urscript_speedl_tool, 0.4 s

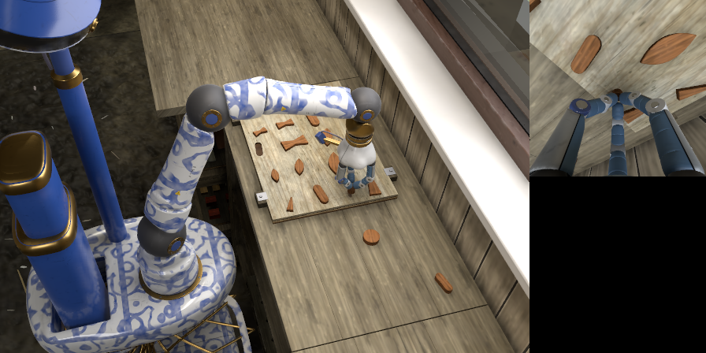R 209 1092 949, 1 100 1, 83 -1 56, 4, tips 0 -9 147, 10 6 146, -9 5 146. Base. Camera 1943, 0 75 66, 100 0 0

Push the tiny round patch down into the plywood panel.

speedl(in_tool([-0.001, -0.001, 0.037, 0.01, 0.01, 0.00]), a=5)
rq_move(255)
set_thumb([0.000, 0.009, -0.001])
set_index([-0.008, -0.007, 0.001])
set_middle([0.008, -0.006, 0.001])
set_base([0.000, 0.000, 0.000])
